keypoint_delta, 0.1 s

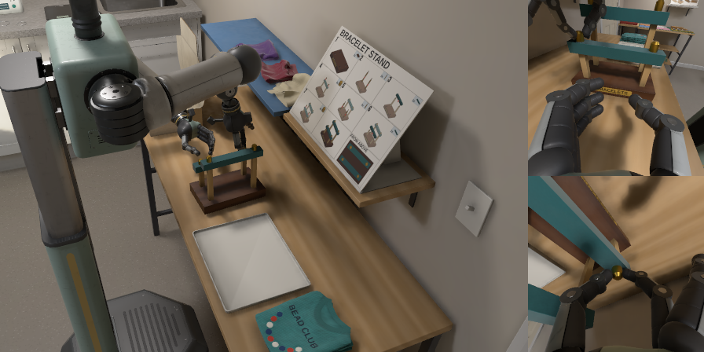R -41 962 1397, 24 97 1, 11 -3 99, 13, tips 0 -14 145, 23 102 130, 0 17 146, -23 102 130. L -184 1023 1459, 56 26 -79, -82 0 -58, 36, tips 0 28 144, 23 -26 147, 0 -26 146, -23 -26 146. Base. Camera 1113, 2 61 79, 100 -3 0

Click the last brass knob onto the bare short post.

R500500500502500513499500487t500507497i500499501m500490496r500499500 L500500500t500501500i500500500m500500500r500500500
